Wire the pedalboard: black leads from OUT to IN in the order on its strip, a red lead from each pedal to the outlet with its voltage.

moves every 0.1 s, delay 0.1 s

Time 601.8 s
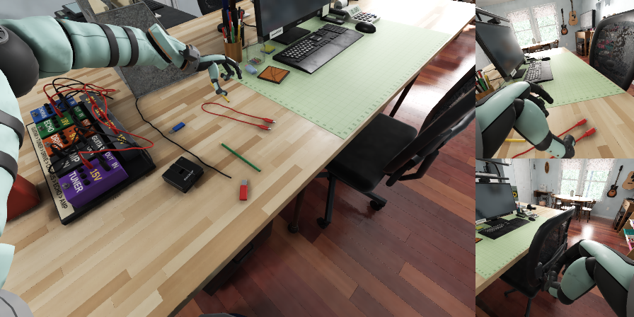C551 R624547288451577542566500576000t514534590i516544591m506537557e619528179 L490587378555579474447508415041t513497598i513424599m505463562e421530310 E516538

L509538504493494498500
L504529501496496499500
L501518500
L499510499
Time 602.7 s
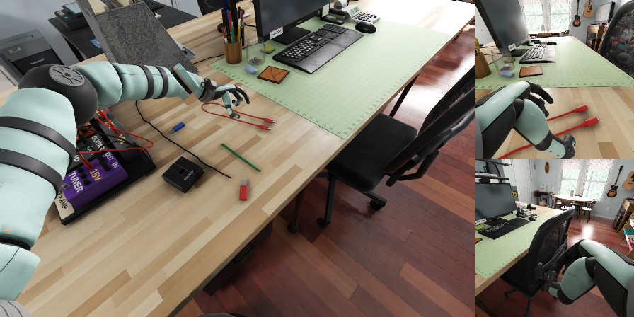C551 R624547288451577542565500576000t514534590i516544591m506537557e619528179 L495608381560575470456500410041t513497598i513424599m505463562e428545313 E516538

L498498499
hold
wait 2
L502500496
L506503493500501500500
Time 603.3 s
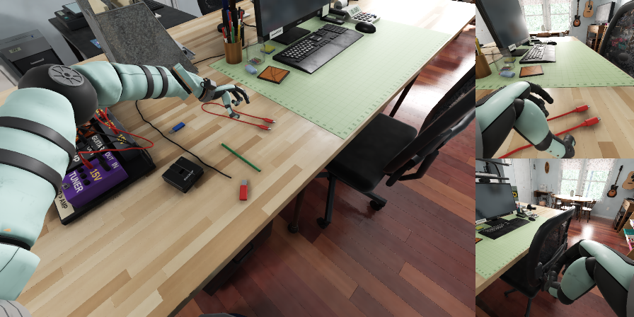C551 R624547288451577542565500576000t514534590i516544591m506537557e619528179 L494608381560575471456500410041t513497598i513424599m505463562e428545313 E516538

L512506488500502500500
L517509484500502500500
L519510483500502500500
L518511483500502500500
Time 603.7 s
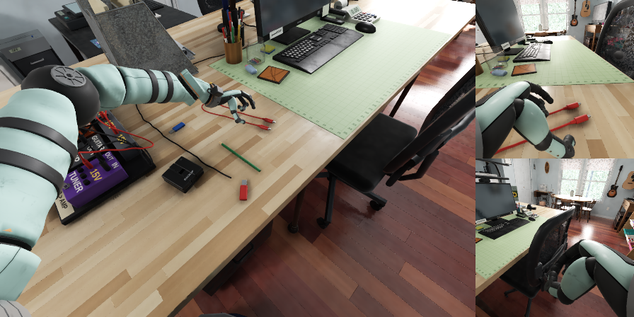C551 R624547288451577542565500576000t514534590i516544591m506537557e619528179 L500611376559575469454500411041t513497598i513424599m505463562e429545314 E516538

L514512486
L509512491500501499500
L505511495
L502510497500500500500
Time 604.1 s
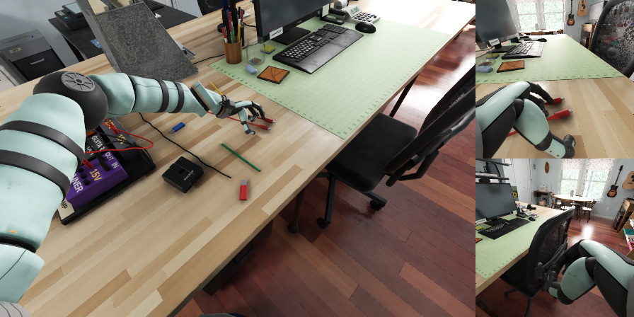C551 R624547288451576542565500576000t514534590i516544591m506537557e619528179 L506617371558575468452500412041t513497598i513424599m505463562e430548314 E516538

L500507498
L500504498t500498498i500502498
L499502497t500496500i500504500
L499502495t500490500i501510500m500500498
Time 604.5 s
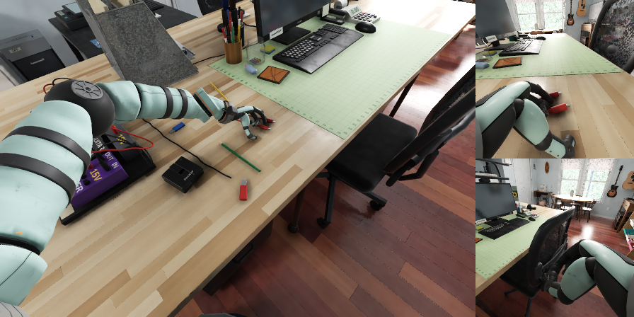C551 R624547288451577542565500576000t514534590i516544591m506537557e619528179 L507620370558575468452500412041t513497597i513424598m505463562e431551314 E516538

L499503495t500485499i501515499m500500497
L499504495t500486498i501515497
L500504495i500509498m500500497
L501504497i500504499
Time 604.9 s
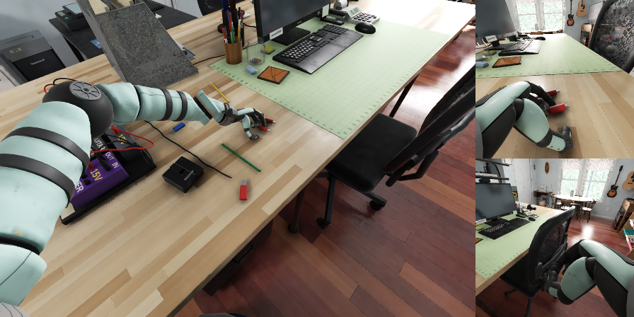C551 R624547288451576542565500576000t514534590i516544591m506537557e619528180 L507621369559574468452500412020t515483596i514439596m505463560e430552314 E516538

L501503499t499494493i501505493m500500497
L501503500t499494493i501505494
L500502502t499492493i501508494m500500498
L499501502t498505500i498495502m500500507
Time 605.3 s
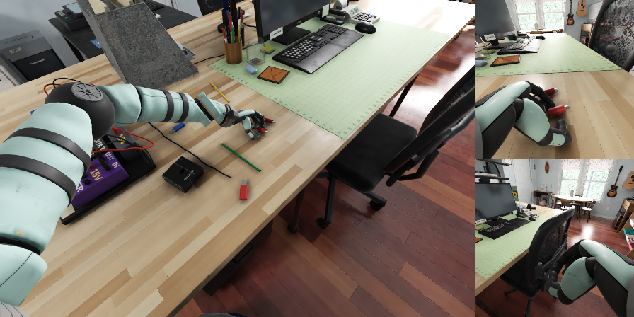C551 R624547288451577542565500576000t514534590i516544591m506537557e619528180 L508622368558574468452500412011t515477591i515444590m505463556e431552314 E516538

L499500502t499507502m500500508
L500500502t499505501i499496502m500500508
L501501502t500501501i500499501
L501501502t500498500i501504499m500500501
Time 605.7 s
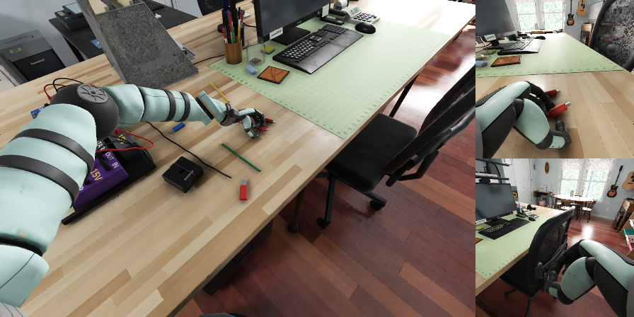C551 R624547288451576542565500576000t514534590i516544591m506537557e619528180 L508622370558575468452500412015t514480590i514442591m505464562e433553314 E516538

L501501502t500493498i501507497m500500498
L501501501t501489497i502511496m500500497
L501500501t500490497m500500497
L501500502t500493498i501506498m500500497
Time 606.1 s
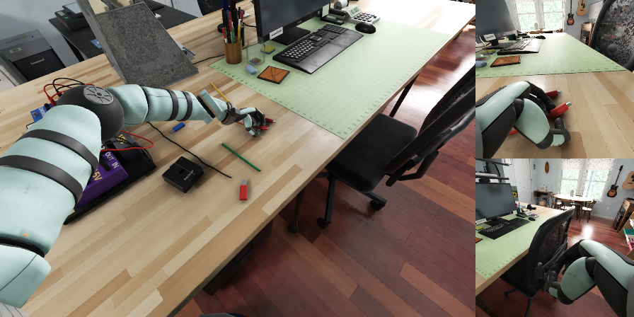C551 R624547288451577542565500576000t514534590i516544591m506537557e619528180 L509623371558575468452500412006t515474589i515449589m505464560e434554314 E516538

Lt500494498i500505499
Lt500495499i500504499m500500497
L499499499t500497500i501503500
Lt500494498i501506498m500500497
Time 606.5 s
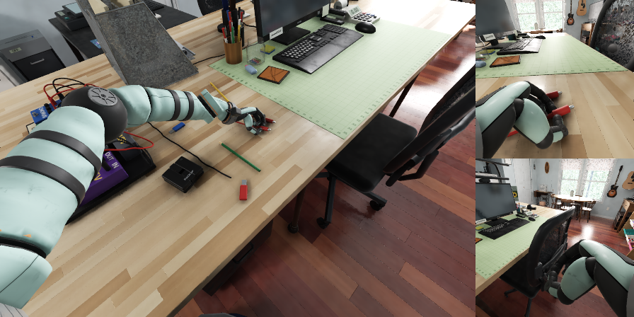C551 R624547288451576542565500576000t514534590i516544591m506537557e619528179 L509623372558575468452500412001t515471588i516451589m505464557e435555314 E516538

Lt500493497i501507497
L499498499t500492497i501508497m500499498
L499496499
L499489499t500493498i501507498m500499499
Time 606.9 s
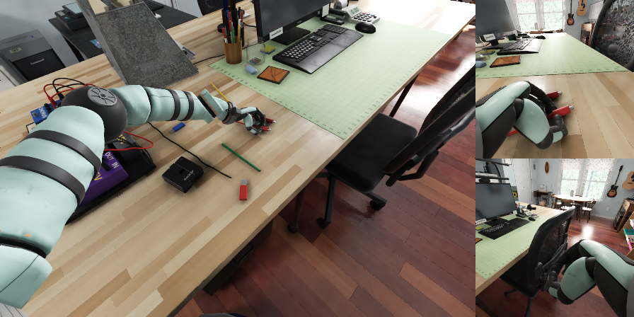C551 R624547288451576542565500576000t514534590i516544591m506537557e619528179 L509623372558575468452500412001t515471589i515451590m505463553e435554314 E516538

L499479499t501496499i501504499m500499499
L499468498t501497499i501503499
L499459499
L499454499i500503498
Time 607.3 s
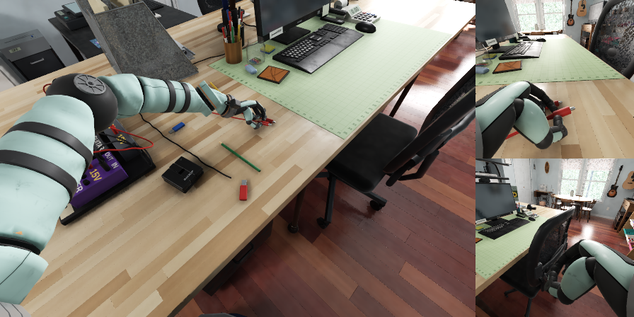C551 R624547288451576542565500576000t514534590i516544591m506537557e619528179 L509614372558575468452500412002t515471590i516451591m505462552e433547314 E516538

L499452499
L499452499t500495498i500505498
L499453499
L498460499
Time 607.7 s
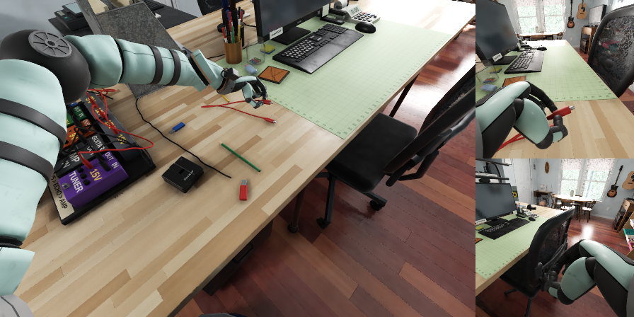C551 R624547288451576542565500576000t514534590i516544591m506537557e619528179 L510594372559575468452500412002t515471590i515451591m505462552e432532312 E516538

L499472498
L499484499
L499493500
hold
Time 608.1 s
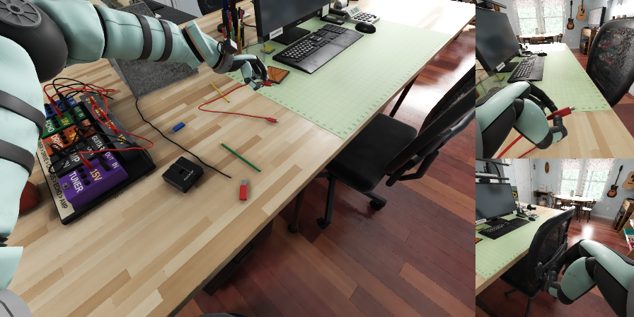C551 R624547288451576542565500576000t514534590i516544591m506537557e619528179 L509582372558575468452500412002t514471590i515452591m505462552e432523310 E516538

hold
hold
hold
hold
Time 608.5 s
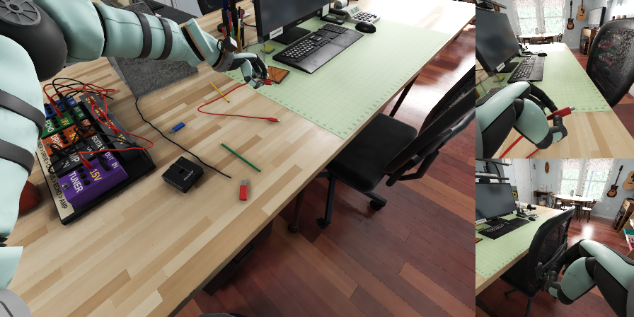C551 R624547288451577542565500576000t514534590i516544591m506537557e619528179 L509582372558575468452500412002t514471590i515452591m505462552e432523310 E516538

L499493498501501499500t501494498i501505497m500500501
L499487498503501497500t502492497i502508496
L500477499505501495500
L501469498507502493500t501491496
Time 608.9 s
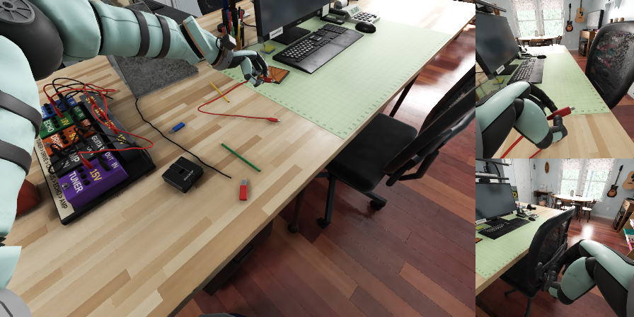C551 R624547288451576542565500576000t514534590i516544591m506537557e619528179 L510579372560574469451503413002t515471590i516452591m505462553e430523310 E516538

L501460498510503490500
L501454498511504489500
L501452497511504489500i500509495
L502453497511503489500t502488494i501511493
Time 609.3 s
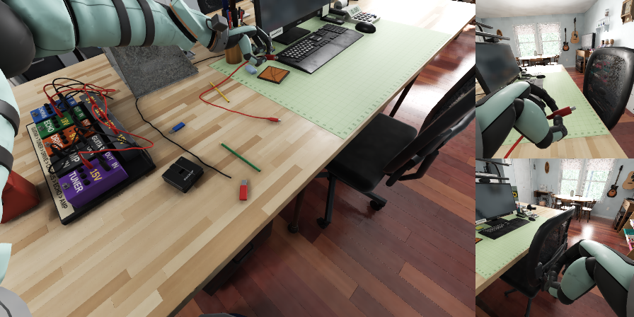C551 R624547288451576542565500576000t514534590i516544591m506537557e619528179 L511563372568569476449521417001t515471590i517452591m505462553e424521308 E516538

L501456498511503490500t503487493i502512493
L500460498510503490500t503485491i503514491
L499463497508503491500t502484490i503515490
L498465496508503492500t502482489i504517488
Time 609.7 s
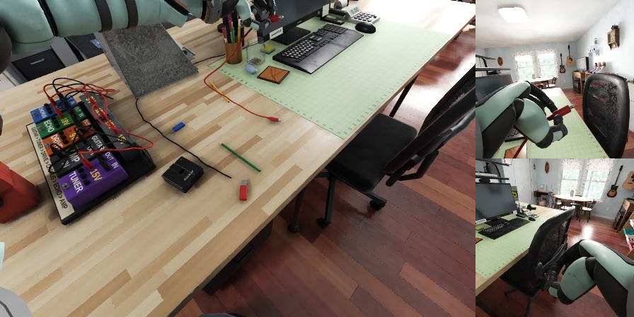C551 R624547288451576542565500576000t514534590i516544591m506537557e619528179 L512541371578561484450544425001t516470590i515452591m505462553e418520306 E516538

L499466496508503492500t502486492i503514491m500500499
L499466496507502492500t501490495i502510494
L498467496507502492500t501492496i502508495
L498467497508502493500
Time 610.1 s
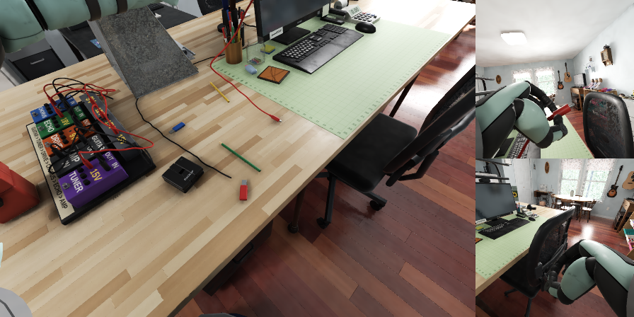C551 R624547288451577542565500576000t514534590i516544591m506537557e619528179 L512526370584553488454558433001t515470590i517452591m505462552e416520305 E516538

L498467497508502493500
L499467496507503492500
L498468495507503492500
L497469493507502493500
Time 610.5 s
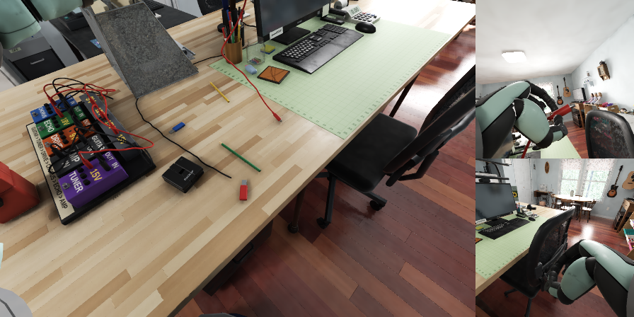C551 R624547288451577542565500576000t514534590i516544591m506537557e619528179 L512514369588546490458568441001t515471590i517452591m505462552e417520306 E516538

L494472490506501494500
L492475487505501495500t502490495i501510494
L491477483504502496500t502488494i501512493
L489478481504502496500t501492496i499508495
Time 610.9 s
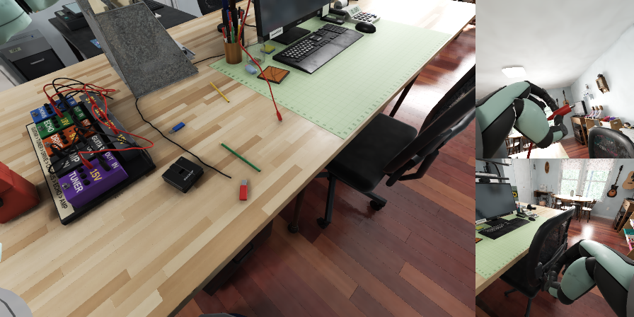C551 R624547288451576542565500576000t514534590i516544591m506537557e619528179 L510502365592539492463577448001t515471590i518452591m505462552e415520305 E516538

L489480481504501496500
L489480481503501496500t502490494i501510494
L489480480503502496500t501488493i502511493
L489480480504502497500t501489494i502510494
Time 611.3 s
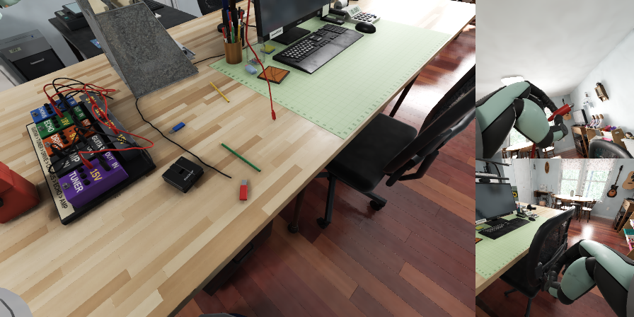C551 R624547288451576542565500576000t514534590i516544591m506537557e619528179 L506492357594533492467582454001t516471590i515452591m505462552e407518301 E516538

L489480480504501497500t501488494i501511493
L489480480504501496500t501492496i499509495
L488480480503502496500t502491495i499509494
L489481481503502497500t502489494i499511493
